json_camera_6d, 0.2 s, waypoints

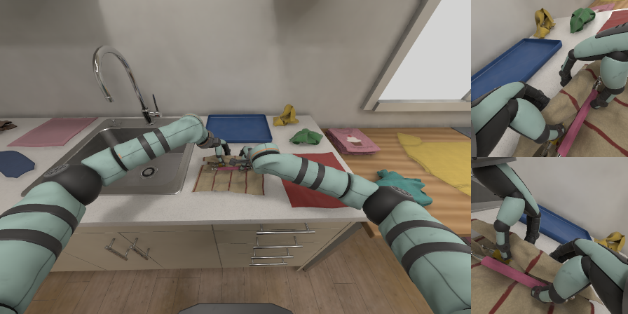R 20 25 607, -33 56 76, 9 -78 62, 38, tips 13 14 104, 18 65 105, 3 65 105. L -39 14 615, 27 86 44, -39 52 -76, 23, tips 13 -22 104, 18 -58 105, 4 -57 105. Base. Head 0 35. Camera 1361, 0 -73 -68
{"right": {"position": [0.020, 0.025, 0.607], "rotation": [-0.939, -0.274, -0.205, 0.094, -0.782, 0.616], "gripper": 0.038, "thumb": [0.013, 0.014, 0.104], "index": [0.018, 0.065, 0.105], "middle": [0.003, 0.065, 0.105]}, "left": {"position": [-0.039, 0.014, 0.615], "rotation": [0.881, -0.033, -0.472, -0.389, 0.516, -0.763], "gripper": 0.023, "thumb": [0.013, -0.022, 0.104], "index": [0.018, -0.058, 0.105], "middle": [0.004, -0.057, 0.105]}, "base": [0.000, 0.000, 0.000], "head": [0.000, 0.611]}

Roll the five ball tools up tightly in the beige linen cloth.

{"right": {"position": [0.020, 0.025, 0.607], "rotation": [-0.939, -0.274, -0.205, 0.094, -0.783, 0.615], "gripper": 0.036, "thumb": [0.013, 0.016, 0.105], "index": [0.018, 0.065, 0.105], "middle": [0.003, 0.064, 0.105]}, "left": {"position": [-0.039, 0.014, 0.615], "rotation": [0.881, -0.033, -0.472, -0.390, 0.515, -0.763], "gripper": 0.023, "thumb": [0.013, -0.022, 0.104], "index": [0.018, -0.057, 0.105], "middle": [0.004, -0.057, 0.105]}, "base": [0.000, 0.000, 0.000], "head": [0.001, 0.611]}
